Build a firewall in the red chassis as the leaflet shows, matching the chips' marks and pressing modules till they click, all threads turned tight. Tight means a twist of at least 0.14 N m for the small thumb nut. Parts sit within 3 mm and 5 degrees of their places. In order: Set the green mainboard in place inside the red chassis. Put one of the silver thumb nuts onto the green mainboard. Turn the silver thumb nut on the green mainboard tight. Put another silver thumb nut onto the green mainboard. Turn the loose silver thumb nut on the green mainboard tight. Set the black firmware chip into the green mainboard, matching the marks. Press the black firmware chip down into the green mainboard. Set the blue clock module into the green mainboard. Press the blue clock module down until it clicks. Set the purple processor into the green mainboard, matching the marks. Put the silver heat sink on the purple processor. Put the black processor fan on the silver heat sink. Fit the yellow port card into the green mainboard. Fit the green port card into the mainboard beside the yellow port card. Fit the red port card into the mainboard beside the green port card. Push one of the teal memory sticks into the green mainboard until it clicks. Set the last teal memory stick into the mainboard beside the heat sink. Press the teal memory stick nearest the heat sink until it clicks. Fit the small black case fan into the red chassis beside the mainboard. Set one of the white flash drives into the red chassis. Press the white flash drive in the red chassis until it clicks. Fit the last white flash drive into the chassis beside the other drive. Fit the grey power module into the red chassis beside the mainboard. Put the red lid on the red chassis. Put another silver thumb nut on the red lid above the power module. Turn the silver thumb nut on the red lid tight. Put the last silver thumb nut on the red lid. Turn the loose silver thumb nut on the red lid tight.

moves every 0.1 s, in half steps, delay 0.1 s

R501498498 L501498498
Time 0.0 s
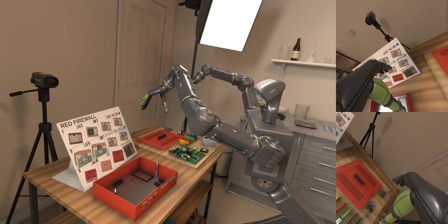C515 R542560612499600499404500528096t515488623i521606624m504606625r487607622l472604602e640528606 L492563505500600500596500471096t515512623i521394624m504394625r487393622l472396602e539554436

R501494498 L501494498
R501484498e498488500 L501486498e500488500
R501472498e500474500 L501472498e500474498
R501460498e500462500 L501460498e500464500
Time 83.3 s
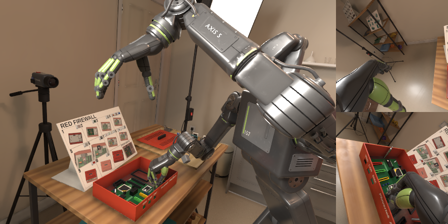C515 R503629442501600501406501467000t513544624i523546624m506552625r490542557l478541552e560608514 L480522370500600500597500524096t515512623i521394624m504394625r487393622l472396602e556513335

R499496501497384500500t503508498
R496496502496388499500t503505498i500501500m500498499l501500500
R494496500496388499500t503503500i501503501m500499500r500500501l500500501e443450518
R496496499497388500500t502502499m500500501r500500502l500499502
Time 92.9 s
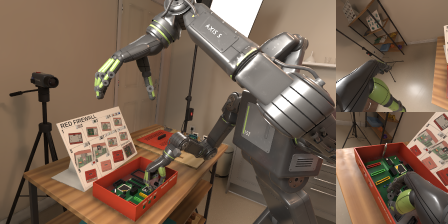C515 R501633441515597481403511477016t509531623i524563625m505561623r490542556l478541551e562610514 L480522370500600500597500524096t515512623i521394624m504394625r487393622l472396602e556513335

R498496496499388501500t500499500m500501500
R500496494499390501500t500499500r500500501e431456510
R501496496497422500500t502498500m500501501r500499502l500500501
R503496497499466499500t504498500m501502501r500498506l501498505
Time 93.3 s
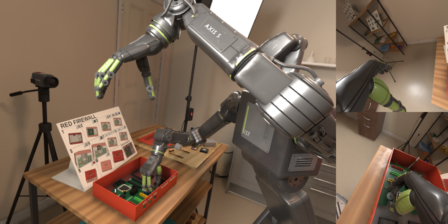C515 R501633441524597497448510415019t509529623i524565625m505563623r490542557l478541552e549601518 L479522370500600500597500524096t515512623i521394624m504394625r487393622l472396602e556513334

R503498500500492500500t505499501i500501500m501502501r500499504l501499503
Rm501502501r500499503l501497504
R503498500t503501501i500499500m500500501r500499505l501499505
Rt501505500i500496500m500496500
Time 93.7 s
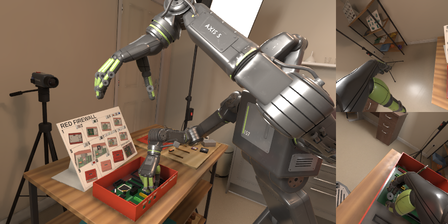C515 R501633441524597498455510411022t514528624i524566625m506565625r490541561l479539556e549600518 L480522370500600500597500524096t515512623i521394624m504394625r487393622l472396602e556513334

Rt501505500m500495500
Rt500505500i500496500m500495500
Rt500499500i500496500m500496500
Ri500496500m500495500
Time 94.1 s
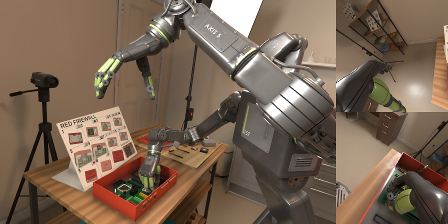C515 R501633441524597498455510411015t515531625i524561625m506560625r490540566l479539560e549600518 L479522370500600500597500524096t515512623i521394624m504394625r487393622l472396602e556513335

Rt500499499i500495500m499500500
Rt501511497i499498499m500498498l500500499
Rt502521494i498495498m500494497r500501498l500500498
Rt503525492i498493497m500491496r500500497l501500497
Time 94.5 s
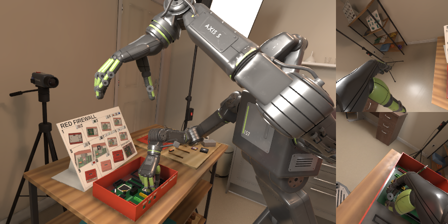C515 R501633441524597498455510411014t515530624i524559625m506559625r490540566l479539560e549600518 L479522370500600500597500524096t515512623i521394624m504394625r487393622l472396602e556513335

Rt502520494m499492497
R503498500500532500500t502521493i498491497m499491496r500500497l501500497
R504498504501578499500t502520493r500500497
R506496505501606499500t503523492i498491497m500490496l500500497e562540492
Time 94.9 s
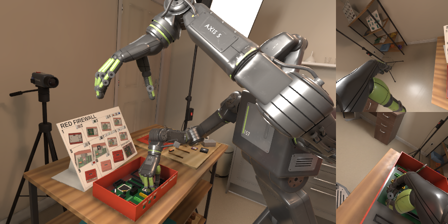C515 R501633441524597494441510420011t513533624i524559625m506558625r491540562l480539556e553603519 L479522370500600500597500524096t515512623i521394624m504394625r487393622l472396602e556513335

R506498505500612500500t506524491i498489496m500489495r500500497e565550465
R506498505500612500500t509523491i498488495m499487494l500500498
R506498503501612501500t511522492r499501497l500501498
R506498500501580501500t513520492i497487494
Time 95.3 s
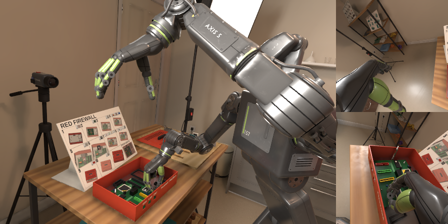C515 R501633442513597478401511490005t508537622i525560625m506555623r491540559l479539553e567613508 L480522370500600500597500524096t515512623i521394624m504394625r487393622l472396602e556513335

R505496494500534500500t514520493i497486494m500498499
Rt510520492i497487495m500496498r500501499l500501499
hold
Rt510520492m500495498
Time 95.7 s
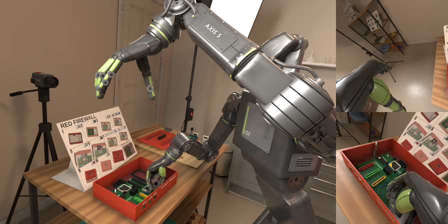C515 R502633442506597476402510516001t507540622i525560625m505551622r490541557l479540552e568615504 L479522370500600500597500524096t515512623i521394624m504394625r487393622l472396602e556513335

Rt510516494i497489496m500498499r500500501
Rt510501501i498497499m501507502r500498503l501499503
Rt509489503i499504500m501514503r500499506l501498505
Rt509486503i500505500m501515503l500499507
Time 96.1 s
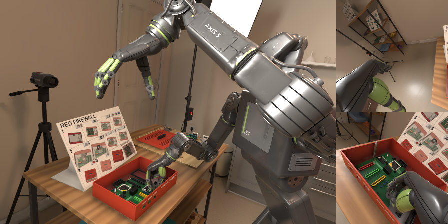C515 R502633442506597476402510516001t506541621i525561625m505553622r490540559l479540553e568615504 L480522370500600500597500524096t515512623i521394624m504394625r487393622l472396602e556513335

Rt510486503i499505500m501512503r500500504
R501498496t508490501m500505501
Rt503496501i499501500m500501501r500500502
Rt501499500m500499500r500500502
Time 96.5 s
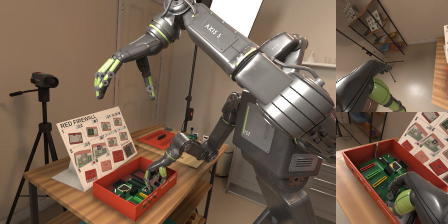C515 R501633442507597476402510515025t516527624i524566625m506567625r490540564l478539559e568615504 L479522369500600500597500524096t515512623i521394624m504394625r487393622l472396602e556513334

R506488500
R504476498t499500500
R503458497
R501444499
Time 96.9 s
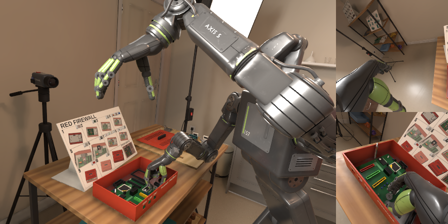C515 R502629442507597476402511515024t516528624i524566625m506566625r490540565l478540559e566615503 L479522370500600500597500524096t515512623i521394624m504394625r487393622l472396602e556513334

R501440501t499500501
R501444501t500501500
R503462500
R501484501
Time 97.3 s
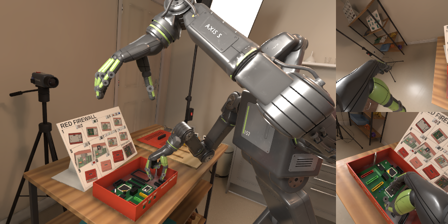C515 R502618441507597476402510515024t515527625i524566625m506566625r490540565l478540559e560613500 L480522370500600500597500524096t515512623i521394624m504394625r487393622l472396602e556513335

hold
hold
hold
hold
R498480511500508500500t500496500i500503500m500503500
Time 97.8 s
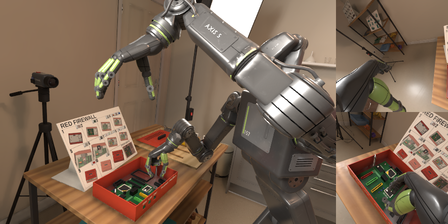C515 R502617442507597476402511515023t515528624i524566625m506566625r490540565l478540559e560613500 L480522370500600500597500524096t515512623i521394624m504394625r487393622l472396602e556513335

R493464529501516501500
R484462556501528501500m500503500
R476470582503540500500e478484529
R473478587504546501500e456452585
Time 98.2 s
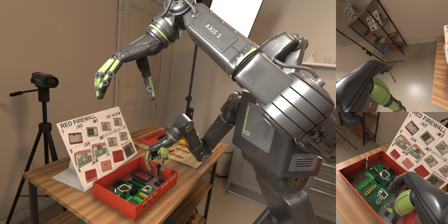C515 R499611450503597476405510530030t515524624i524569625m506569625r490540565l478540559e556611502 L480522369500600500597500524096t515512623i521394624m504394625r487393622l472396602e556513335

R475486586504546501500e444418625
R475492591503546500500e453404623
R473494603503552500500e471406604
R473496611504558498500e485412587
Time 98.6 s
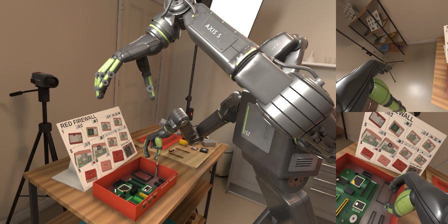C515 R492608470494598479422508562030t515524624i524569625m506569625r490540566l478540559e547592527 L479522370500600500597500524096t515512623i521394624m504394625r487393622l472396602e556513335

R476496614504560498500e493420572
R477496615504560498500e499428559
R480496615504558498500e503434549
R484496614504558498500e506440541
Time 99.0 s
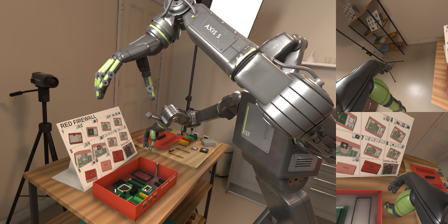C515 R486608496487598487457507590030t515524624i524569625m506569625r490540566l478540559e547576541 L479522370500600500597500524096t515512623i521394624m504394625r487393622l472396602e556513335

R491498615504560496500e507444534
R497496618504560496500e511450529
R506496617504560496500e514456526
R515496615504560496500e514458524
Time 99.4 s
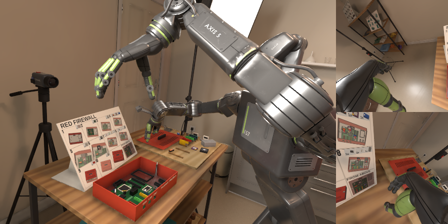C515 R484608522486599495500505600030t515524624i524569625m506569625r490540566l478540559e550565548 L479522370500600500597500524096t515512623i521394624m504394625r487393622l472396602e556513334

R525498614504560496500e516458523
R537496610504560496500e521462522
R548496607503562494500e526466522
R560496603501562496500e528470520
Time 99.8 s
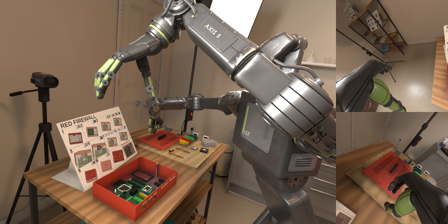C515 R490608547489599503545502589030t515524624i524569625m506569625r490540566l478540559e555556554 L479522370500600500597500524096t515512623i521394624m504394625r487393622l472396602e556513334

R570496595500560494500e530470520
R580496588500560494500e533462520
R585498582500560494500
R592496577500558494500
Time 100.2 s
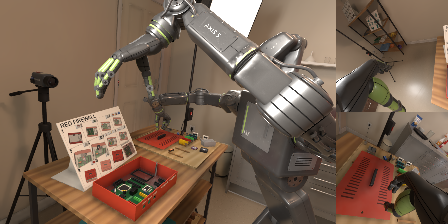C515 R506608568495600506580500560030t515524624i524569625m506569625r490540566l478540559e563547558 L479522370500600500597500524096t515512623i521394624m504394625r487393622l472396602e556513334

R597496569498558496500
R601496564498558496500
R604496561496556496500
R608496557496554496500e531456505
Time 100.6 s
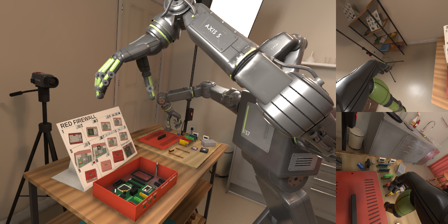C515 R527609583501600505598498520030t515524624i524569625m506569625r490540566l478540559e571534561 L480522370500600500597500524096t515512623i521394624m504394625r487393622l472396602e556513334

R609496553497554497500
R609498550497554497500
R612500550497554497500
R611510546496552499500
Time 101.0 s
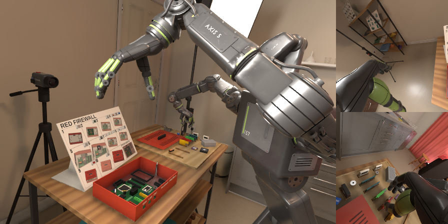C515 R550609595505600501598496479030t515524624i524569625m506569625r490540566l478540559e577526561 L480522370500600500597500524096t515512623i521394624m504394625r487393622l472396602e556513334

R606524541496550499500
R595536536496544499500
R576546530496536499500
R555550521499524499500
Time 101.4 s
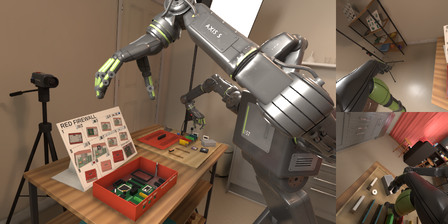C515 R572616604505600496584494446030t515524624i524569625m506569625r490540566l478540559e576532562 L480522370500600500597500524096t515512623i521394624m504394625r487393622l472396602e556513334

R530548509500512500500
R514536502
R506518500
hold
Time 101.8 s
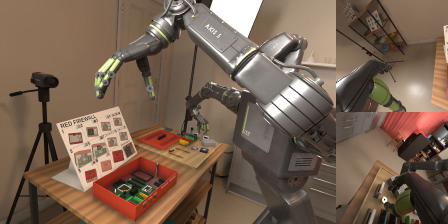C515 R577625606504600495579493439030t515524624i524569625m506569625r490540566l478540559e573540562 L479522370500600500597500524096t515512623i521394624m504394625r487393622l472396602e556513334

hold
hold
hold
R503496497500502500500
R503498494
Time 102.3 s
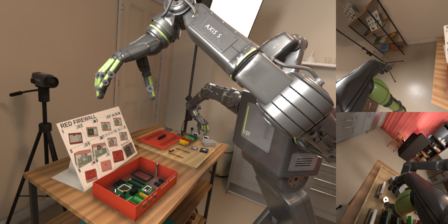C515 R577625606505600495579493439030t515524624i524569625m506569625r490540566l478540559e573540562 L479522370500600500597500524096t515512623i521394624m504394625r487393622l472396602e556513334

hold
hold
R503496497
hold
R503502497
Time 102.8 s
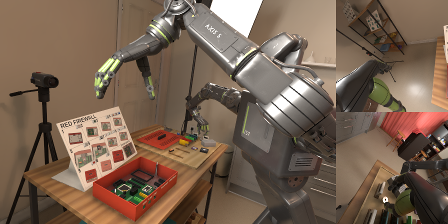C515 R577626606505600495579493439030t515524624i524569625m506569625r490540566l478540559e573540562 L479522370500600500597500524096t515512623i521394624m504394625r487393622l472396602e556513334

R498512496
R497522494
R498526496
R501528499
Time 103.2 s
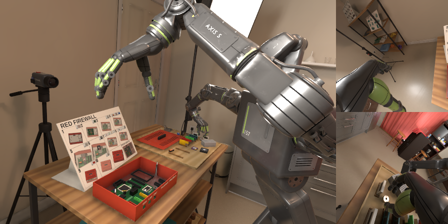C515 R577629605505600495579493439030t515524624i524569625m506569625r490540566l478540559e571544561 L479522370500600500597500524096t515512623i521394624m504394625r487393622l472396602e556513334

R501526499
R503518497
R503506497
hold
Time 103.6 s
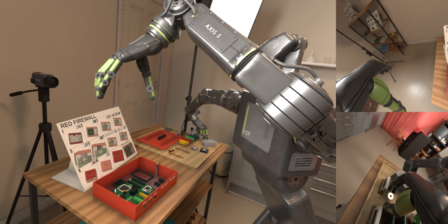C515 R577635606505600495579493439030t515524624i524569625m506569625r490540566l478540559e570549560 L479522370500600500597500524096t515512623i521394624m504394625r487393622l472396602e556513334

hold
Rt500506500i500495500m500495500
hold
Ri500495500m500495500
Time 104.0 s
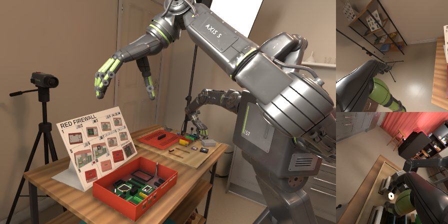C515 R577635606505600495579493439023t515528624i524566625m506566625r490540566l478540559e570549560 L479522370500600500597500524096t515512623i521394624m504394625r487393622l472396602e556513334

Rt500504500i500495500m500495500
Rt500504500i500495500m500495500
Ri500495500m500495500
Rt500499500i500495500m500494500
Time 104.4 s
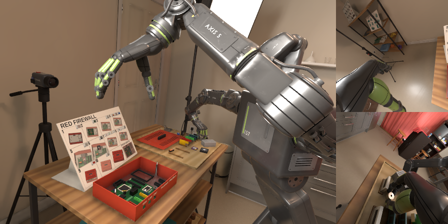C515 R577635606505600495579493439015t515531625i524561626m506561626r490540566l478540559e570549560 L479522370500600500597500524096t515512623i521394624m504394625r487393622l472396602e556513334

Rt500506498i499497499m500497498
Rt501515496i499495498m500495497r500501498l501500498
Rt502523492i498493497m499493496r500500497
Rt502521493m499492496l501500497
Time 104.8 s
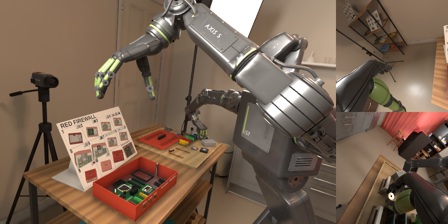C515 R577635606505600495579493439012t515533624i524560625m506560625r490540564l479540558e570549560 L479522370500600500597500524096t515512623i521394624m504394625r487393622l472396602e556513334

R503494497i498490497m499490496r500500497
R503488497r500500497l500500498
R503484497i499489496l500500498
R503478497r500500497l500500498
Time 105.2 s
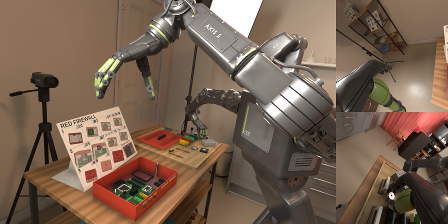C515 R577633606505600495579493439011t515534624i524559626m505560625r491540561l479540555e570547561 L479522370500600500597500524096t515512623i521394624m504394625r487393622l472396602e556513334

R501468499
R503460497i498491497r500501497l500501498
R503458497
R503466497
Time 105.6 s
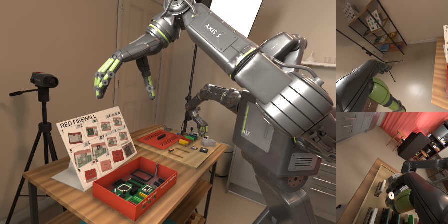C515 R577626606505600495579493439011t515534624i525558625m505560625r491540558l479540553e573540562 L479522370500600500597500524096t515512623i521394624m504394625r487393622l472396602e556513334

R503480497r499501499l500501498
hold
hold
R477482492496492513500r500502499
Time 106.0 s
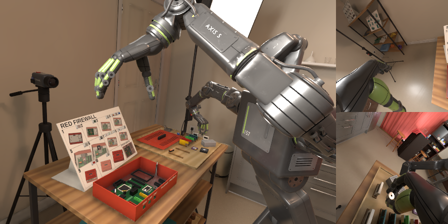C515 R577624605505600495579493439011t515534624i525558625m505560625r490541557l478541551e574538562 L479522370500600500597500524096t515512623i521394624m504394625r487393622l472396602e556513334

R450466486490484526500
R431460483487480534500
R420462477484476540500
R413456473483470544500
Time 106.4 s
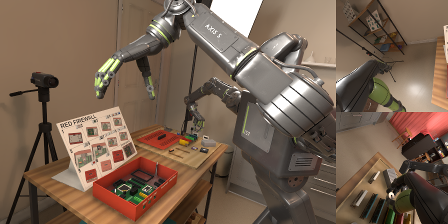C515 R562616602482597485587508451011t515534624i525558625m505560625r490543556l478541551e578531562 L480522370500600500597500524096t515512623i521394624m504394625r487393622l472396602e556513334

R410450471485464546500
R410442468487458546500
R410440465489456547500
R414438461490452546500
